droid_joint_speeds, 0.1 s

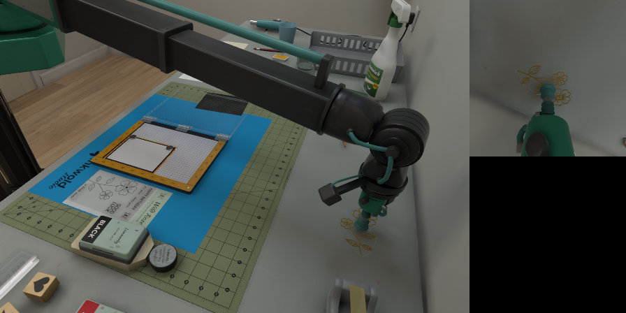R joints 57 84 279 285 0 -84 -65, 613 -872 14, 0 0 -100, -14 99 0, 0. Torso joints 561. Camera 260 -1104 452, 31 71 -63, 92 -39 1

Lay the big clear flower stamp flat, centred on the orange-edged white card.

[0.00, -0.02, 0.001, 0.001, 0.00, 0.02, 0.00, 1.00, 0.000]
